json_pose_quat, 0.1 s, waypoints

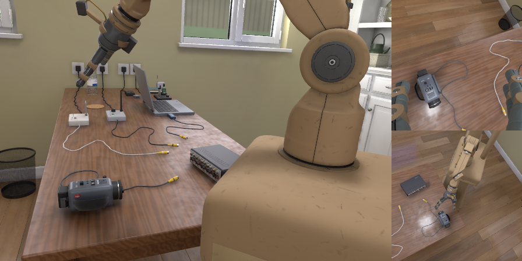R 542 -26 326, 65 -1 -76, 36 -88 31, 106, tips 0 -63 122, 10 62 123, -10 62 123. Camera 63 483 402, 38 -88 -30, -91 -41 6
{"arm": {"position": [0.542, -0.026, 0.326], "rotation": [0.088, 0.909, 0.229, 0.337], "gripper": 0.106, "thumb": [0.000, -0.063, 0.122], "index": [0.010, 0.062, 0.123], "middle": [-0.010, 0.062, 0.123]}}

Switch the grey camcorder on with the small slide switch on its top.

{"arm": {"position": [0.547, -0.024, 0.327], "rotation": [0.092, 0.902, 0.242, 0.344]}}
